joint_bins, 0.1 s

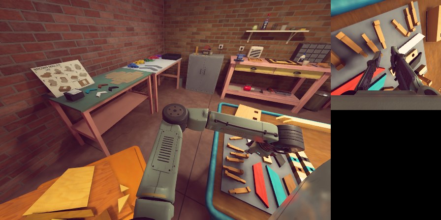R joints 34 98 89 105 -69 -88 28, 328 -586 87, 30 -38 -87, 14 -89 44, 25. Torso joints 612. Base. Head -29 36. Camera 233 -42 578, 71 -39 -58, -48 -88 0

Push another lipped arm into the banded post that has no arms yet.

120 125 122 131 121 127 121 53 128 128 128 128 128 128
